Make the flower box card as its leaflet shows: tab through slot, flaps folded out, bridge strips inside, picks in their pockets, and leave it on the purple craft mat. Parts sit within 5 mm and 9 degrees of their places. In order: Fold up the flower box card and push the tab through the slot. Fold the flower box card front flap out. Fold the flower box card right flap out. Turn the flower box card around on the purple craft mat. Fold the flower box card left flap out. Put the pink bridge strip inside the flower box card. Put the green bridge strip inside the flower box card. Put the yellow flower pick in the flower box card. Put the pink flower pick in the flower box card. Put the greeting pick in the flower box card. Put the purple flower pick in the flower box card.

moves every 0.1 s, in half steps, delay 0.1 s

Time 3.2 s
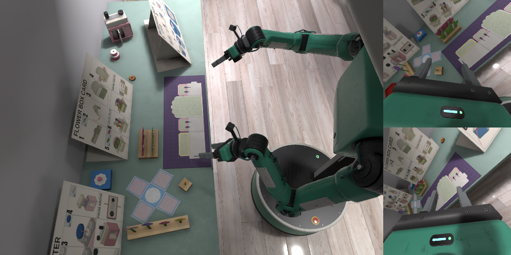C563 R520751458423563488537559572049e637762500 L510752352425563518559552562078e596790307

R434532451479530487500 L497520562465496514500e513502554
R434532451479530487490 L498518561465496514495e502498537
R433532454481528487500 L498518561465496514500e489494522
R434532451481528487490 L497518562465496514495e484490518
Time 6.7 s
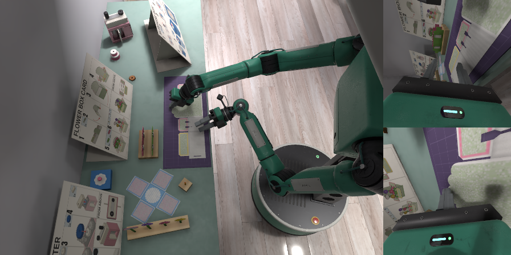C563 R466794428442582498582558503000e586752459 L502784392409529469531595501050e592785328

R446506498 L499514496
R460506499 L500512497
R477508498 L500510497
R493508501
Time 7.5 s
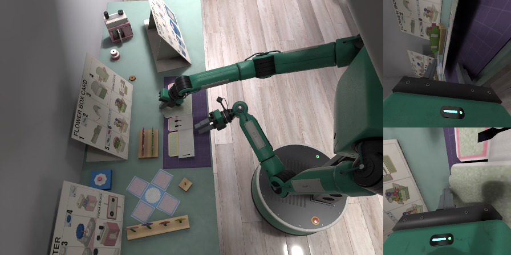C563 R455794428443582498582557502000e577743449 L502788391410530469531595501050e593786327

L482500494
L463500486
L452500483
L457500486e471488493
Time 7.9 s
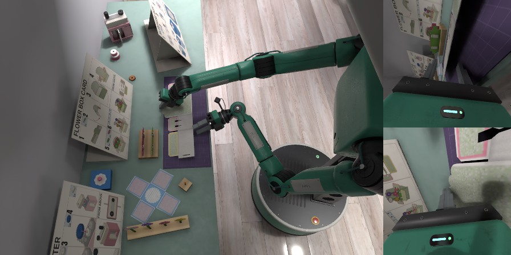C563 R454794428442582498582558502000e577743449 L498788390410530469531595501050e591785327

L474500490e479490494
L491498495
hold
L503498500500500500460
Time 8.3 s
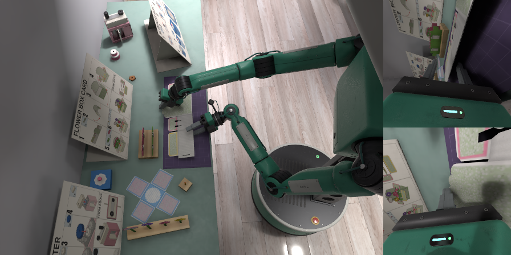C563 R454794428443582498582558502000e577743449 L492788388410530469531595501050e588784326

L503498500500500500460
L502498499500500500460
hold
hold
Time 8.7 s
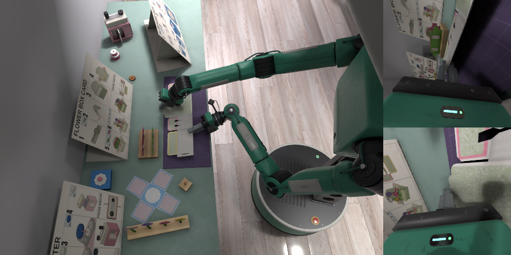C563 R454794428442582498582558502000e577743449 L492788388410530469531595501001e588784326

hold
R506500501
R519480505499496498500
R538458508497492500500 L500498500
R546452522492482499500 L500492500501500494500
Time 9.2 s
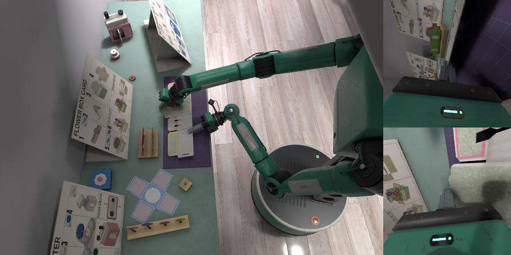C563 R455793428443582497582557503000e578744451 L492788388409530470531595501000e588784325

R545464533486470499500 L498486501501500492500
R540470539483464498500 L497484500501500489500
R539474538483464498500 L497486500501500489500
R541474537485464497500 L496484498501500489500
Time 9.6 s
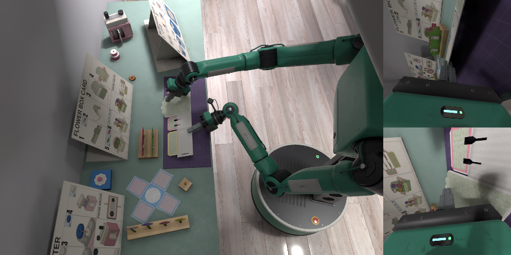C563 R464785434445581481581558513000e585747465 L491787388411535470536593502000e587783327

R542474538483464498500 L496486498500500490500
R542474538482464497500 L499490498
R544474541483466498500 L502496499500500497500
R555472548483474504500
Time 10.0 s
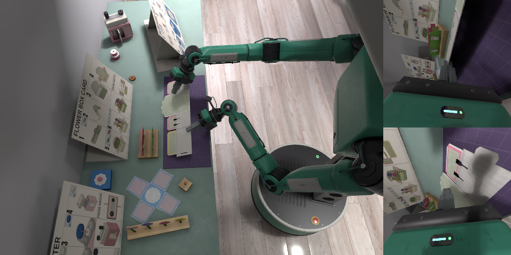C563 R472780442454578458576559526000e590747475 L490784389414540470542591501000e586782328

R568474558482482512500
R577474566480494519500
R574474561481502521500
R549484537489504515500
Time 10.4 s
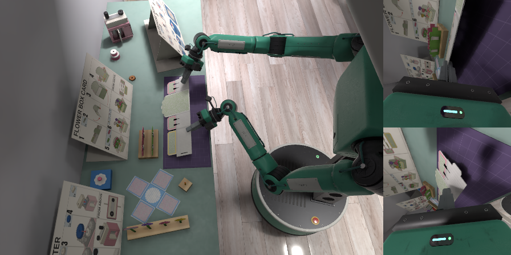C563 R485775454454568443567569528000e603752487 L490784389414541470542591502000e586782329

hold
hold
R499498496
hold
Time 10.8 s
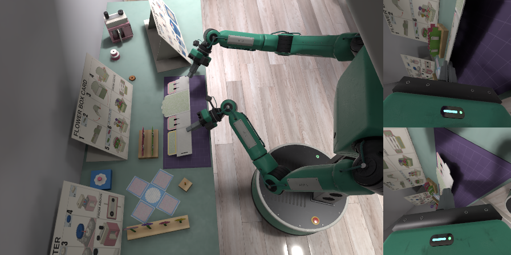C563 R491773459449562441563574523000e611755491 L490784388414541470542591502000e586782329

hold
R506504498492504509511
R507510496484506518523e531542485
R512514498481508524500
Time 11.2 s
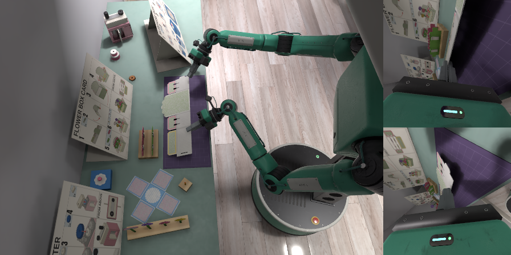C563 R491773459447560440562576521001e612757491 L490784389414541470542591502000e586782329

R512508498480508527512
R512508498482508525500
R507510496483508524500
R493512485489506515500
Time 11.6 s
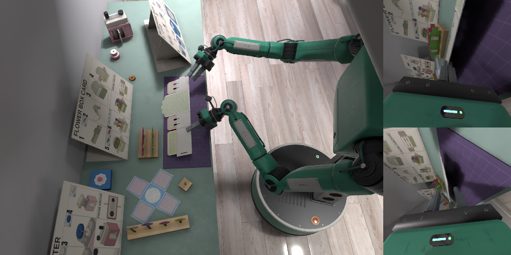C563 R493776459436543436550586509034e622767487 L490784389414541470542591502000e586782329

R476514471
R465514464
R467514463
R479508478
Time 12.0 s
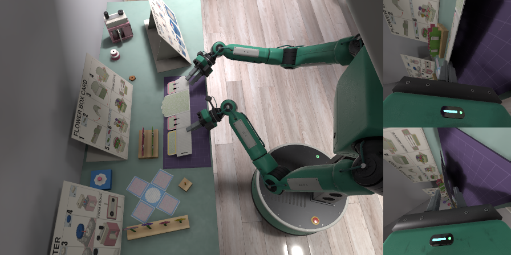C563 R489779455431533436542591501034e620770482 L490784389414541470542591502000e586782329

hold
R502496499
R503496497501500502466
hold
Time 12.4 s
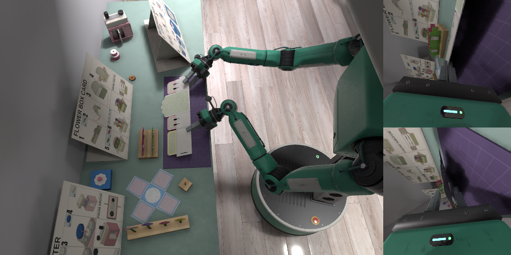C563 R486781453431533436543591501034e617770480 L490784389414541470542591502000e586782329

R500498497500500500500
hold
L500496497497502500500
R500494500510494502500 L502488499484506503500
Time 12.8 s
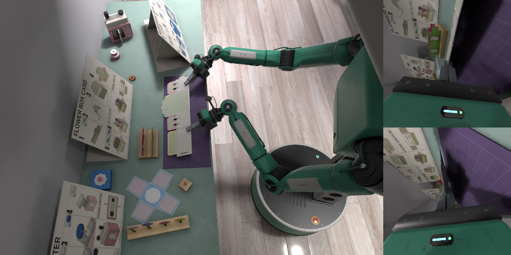C563 R486780452431533436542591502001e617770480 L490784389414541470542591502000e586782329

R496490501519486505500 L501478502470508504500
R493488501524484507500 L500474503463510505500
R494490499524484507500 L500472503461510503500e472484492
R496490498524484507500 L501474504461510503500
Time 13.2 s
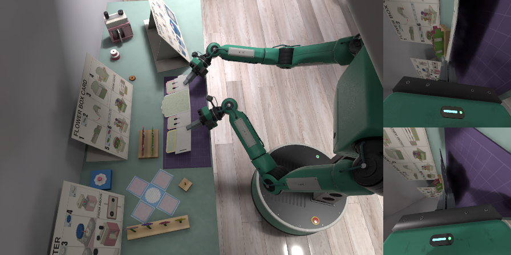C563 R485779453434538435538591514001e614767481 L490781389412534468540590483000e583781328

R494488499525484508500 L501472504461510503500
R495490497526484507500 L502476506461510503500
R495488497525484508500 L501474507460510502500
R495488497525486508500 L502474509460510502500
